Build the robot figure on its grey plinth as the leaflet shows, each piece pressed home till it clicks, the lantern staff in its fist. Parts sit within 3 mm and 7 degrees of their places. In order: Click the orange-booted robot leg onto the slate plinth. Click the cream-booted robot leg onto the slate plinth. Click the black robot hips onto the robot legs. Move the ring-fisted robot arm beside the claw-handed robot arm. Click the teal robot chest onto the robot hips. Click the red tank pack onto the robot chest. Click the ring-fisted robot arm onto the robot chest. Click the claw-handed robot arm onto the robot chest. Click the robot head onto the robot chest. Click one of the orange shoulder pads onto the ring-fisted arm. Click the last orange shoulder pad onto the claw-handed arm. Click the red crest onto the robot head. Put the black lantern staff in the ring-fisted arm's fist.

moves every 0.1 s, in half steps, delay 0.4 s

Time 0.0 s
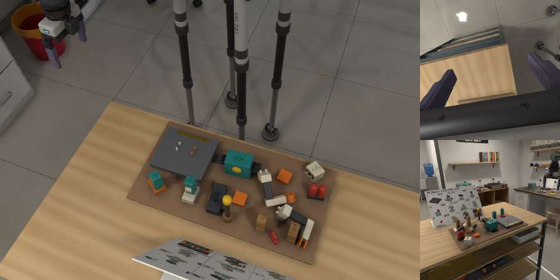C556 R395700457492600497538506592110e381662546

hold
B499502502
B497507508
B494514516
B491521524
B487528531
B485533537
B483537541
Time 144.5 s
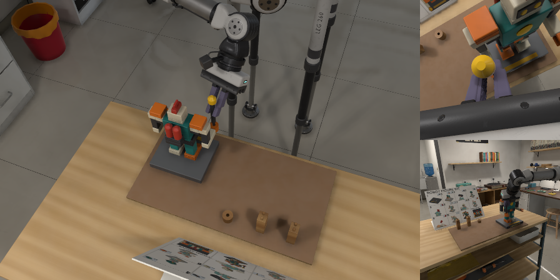C556 R493715413466582454419500559012e448668503

R500516500
R500514500
R500510500
R500508500501500502500
hold
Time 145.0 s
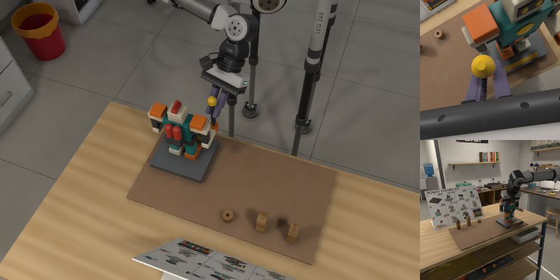C556 R493716413466582454419500559012e447668503

hold
hold
R500498500500500500527
hold
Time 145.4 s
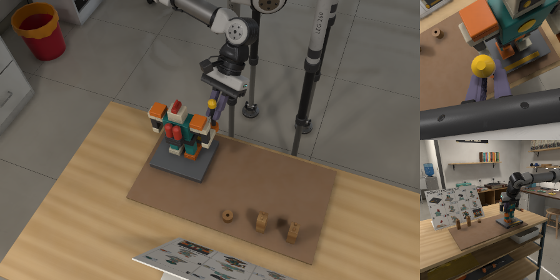C556 R493718413466582454419500559012e447669503

hold
hold
hold
hold
hold
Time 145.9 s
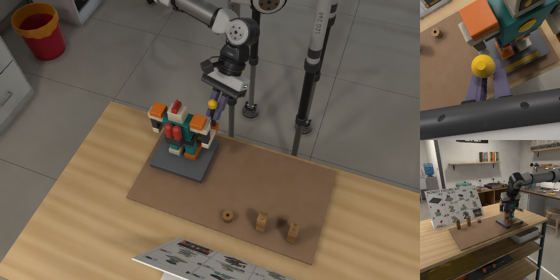C556 R493718413466582454419499559012e447669502

hold
R501496502
R503488507
R511474515
R519462522
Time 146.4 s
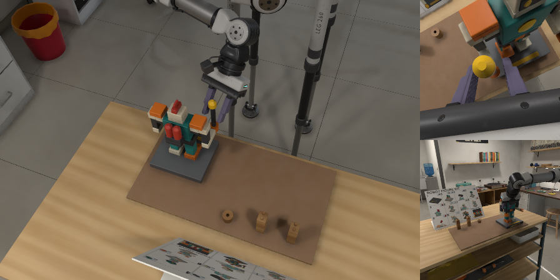C556 R493718413466582454419499559039e447669502

R531450518
R547444511
R560450491
R569466469
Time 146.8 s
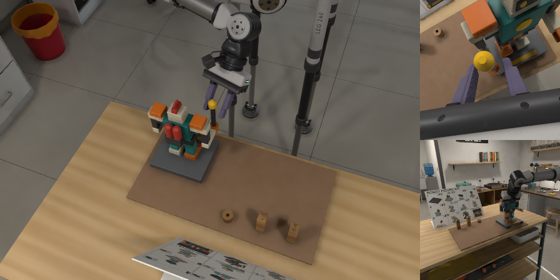C556 R495713416466582454419500559039e448666504

R566482457e526492401
R557494457e522510407
R541500465e517508434
R526498476
